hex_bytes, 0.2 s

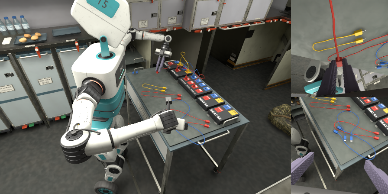R 121 660 578, 15 78 61, 97 0 -23, 128. L 113 771 1262, -28 80 -53, 87 -2 -50, 15. Base. Camera 1728, 1 64 77, 100 -1 0

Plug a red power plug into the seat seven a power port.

8008008008008008000008FA7DA5C9785A528C5FFF800800800
